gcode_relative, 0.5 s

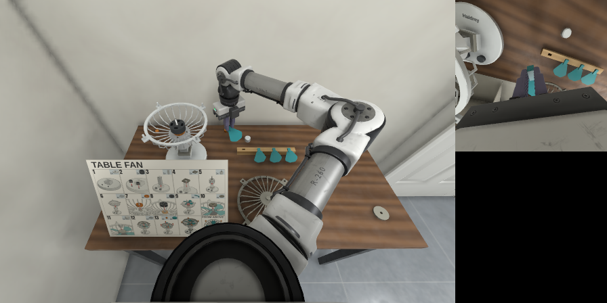R 776 -7 192, 0 0 -100, 52 -86 0, 13. Base. Head 0 52. Camera 246 0 697, 62 0 -78, 0 -100 0

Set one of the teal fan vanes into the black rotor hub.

G91 G1 X-5.2 Y40.5 Z60.2 A-0.1 B0.0 C20.5 S0.0
